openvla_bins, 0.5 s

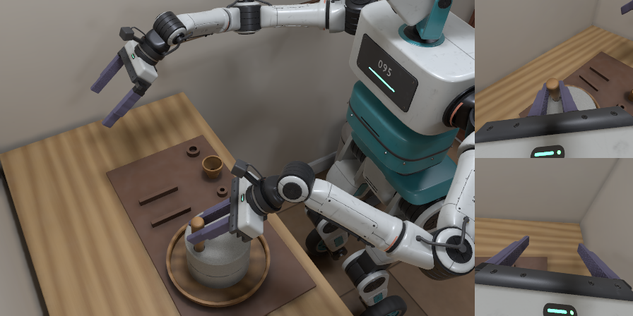R -338 -135 1182, -69 66 30, -39 -69 61, 128. L -88 153 987, -75 43 50, 3 -74 67, 26. Base. Camera 1869, 2 -67 -74

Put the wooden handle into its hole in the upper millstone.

128 128 128 128 128 128 255 128 138 139 128 128 128 32 128 128 128
